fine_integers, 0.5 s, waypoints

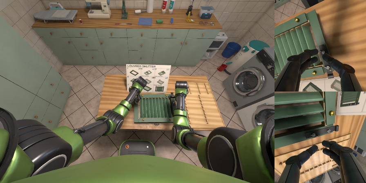R 518 -356 129, 32 -22 -92, 95 -1 33, 11, tips 0 -15 146, 12 13 147, -12 13 146. L 507 21 129, -26 -11 -96, 36 91 -20, 10, tips 0 14 145, 12 -13 147, -12 -13 146. Base. Camera 102 0 998, 49 1 -87, 2 -100 0
51829,-35566,12932,19868,19047,1090,1063,0,-1468,14560,1152,1301,14673,-1152,1308,14628,50657,2147,12863,-5731,-28376,2360,1026,0,1414,14533,1151,-1331,14665,-1152,-1313,14649,0,0,0

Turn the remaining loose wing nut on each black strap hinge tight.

51869,-35603,9697,19871,19035,1093,1044,0,-1405,14480,1151,1274,14666,-1151,1259,14640,50650,2108,9605,-5738,-28378,2357,1003,0,1375,14546,1151,-1313,14684,-1151,-1280,14599,-3,5,1
